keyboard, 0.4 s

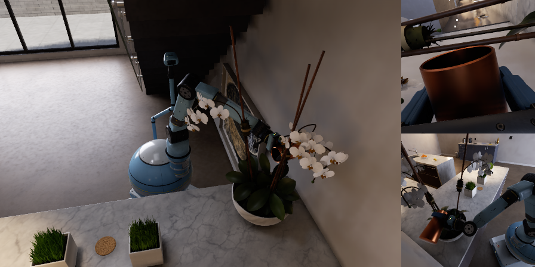R 416 911 982, 40 0 -91, -2 100 -1, 88. Camera 1290, 0 62 78, 100 0 0

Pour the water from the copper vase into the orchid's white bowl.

> a2 r3 s1 i1 l3 x10
